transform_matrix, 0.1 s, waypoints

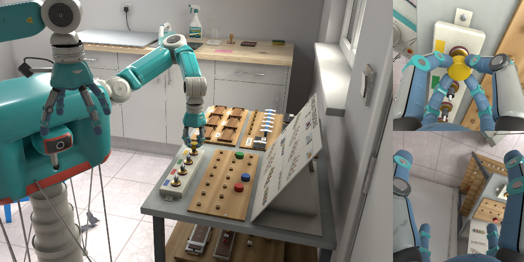R 438 -87 1157, 0 0 -100, 0 100 0, 126, tips 0 -73 123, 72 0 123, 0 72 123, -72 0 123. L 310 422 869, -1 -1 -100, 10 100 -1, 25, tips 0 20 123, 19 0 122, 0 -19 123, -20 0 122. Base. Camera 1072 -431 1450, -60 68 -42, 75 67 2
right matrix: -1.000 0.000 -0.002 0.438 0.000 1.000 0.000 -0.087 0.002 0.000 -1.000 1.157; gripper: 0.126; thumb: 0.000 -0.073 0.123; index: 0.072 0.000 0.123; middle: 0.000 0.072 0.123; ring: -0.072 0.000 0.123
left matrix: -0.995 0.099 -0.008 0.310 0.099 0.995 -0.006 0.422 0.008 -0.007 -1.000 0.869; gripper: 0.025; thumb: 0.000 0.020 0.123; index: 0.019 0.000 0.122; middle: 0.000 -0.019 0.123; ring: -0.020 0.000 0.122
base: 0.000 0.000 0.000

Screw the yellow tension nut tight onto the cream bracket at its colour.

right matrix: -1.000 0.000 -0.001 0.437 0.000 1.000 0.000 -0.088 0.001 0.000 -1.000 1.157
left matrix: -0.837 0.547 -0.014 0.310 0.547 0.837 -0.010 0.421 0.006 -0.016 -1.000 0.870; gripper: 0.010; thumb: 0.000 0.017 0.121; index: 0.014 0.000 0.120; middle: 0.000 -0.013 0.120; ring: -0.015 0.000 0.120
base: -0.001 0.000 0.001
